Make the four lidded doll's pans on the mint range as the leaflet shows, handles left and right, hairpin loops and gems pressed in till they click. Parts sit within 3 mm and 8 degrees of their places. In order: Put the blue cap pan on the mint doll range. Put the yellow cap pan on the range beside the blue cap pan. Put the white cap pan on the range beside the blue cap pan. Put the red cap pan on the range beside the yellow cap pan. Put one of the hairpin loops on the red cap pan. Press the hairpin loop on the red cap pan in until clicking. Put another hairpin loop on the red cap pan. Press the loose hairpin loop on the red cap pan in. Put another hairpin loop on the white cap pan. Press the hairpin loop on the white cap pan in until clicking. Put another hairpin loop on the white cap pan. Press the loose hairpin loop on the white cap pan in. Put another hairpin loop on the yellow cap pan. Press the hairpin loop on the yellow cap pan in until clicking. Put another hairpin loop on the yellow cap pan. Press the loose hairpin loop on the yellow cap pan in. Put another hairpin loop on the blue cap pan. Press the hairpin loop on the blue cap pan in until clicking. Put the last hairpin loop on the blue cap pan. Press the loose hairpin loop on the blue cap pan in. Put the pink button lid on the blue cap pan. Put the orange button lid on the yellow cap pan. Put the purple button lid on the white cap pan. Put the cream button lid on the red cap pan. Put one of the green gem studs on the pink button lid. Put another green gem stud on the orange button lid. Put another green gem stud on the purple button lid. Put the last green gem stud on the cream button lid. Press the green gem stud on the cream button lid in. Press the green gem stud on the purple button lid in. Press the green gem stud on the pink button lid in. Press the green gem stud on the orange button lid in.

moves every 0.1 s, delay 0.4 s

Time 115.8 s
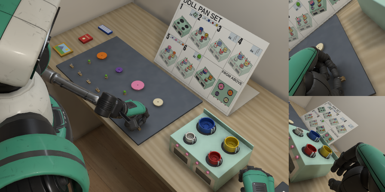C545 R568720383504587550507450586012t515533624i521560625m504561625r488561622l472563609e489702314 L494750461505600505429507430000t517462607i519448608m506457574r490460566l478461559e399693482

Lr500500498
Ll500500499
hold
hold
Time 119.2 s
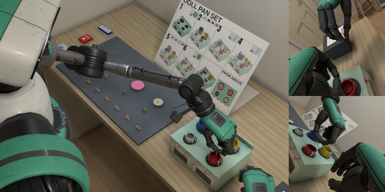C545 R568721383504587550507450586012t515533624i521560625m504561625r488561622l472563609e489702314 L555723413509599493424512564000t517461606i519448608m506457571r490460563l479461557e458686471

hold
hold
L500500500501500501500
L500500500502499503500
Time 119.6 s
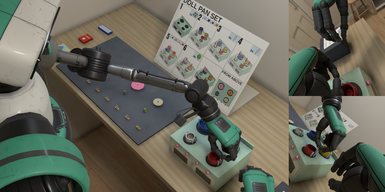C545 R568720383504587550507450586012t515533624i521560625m504561625r488561622l472563609e489702314 L558726411509599491427513567000t517461606i519448608m506457571r490460563l479461557e461686468

L500500500503499504500
L499499500503499504500
L499499500502499503500
L499500500502499503500
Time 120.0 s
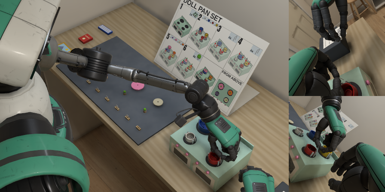C545 R568720383504587550507450586012t515533624i521560625m504561625r488561622l472563609e489702314 L558727411508599492427511567000t517461606i519448608m506457571r490460563l479461557e461686468

L500501500502499503500
L500502500502499503500
hold
hold
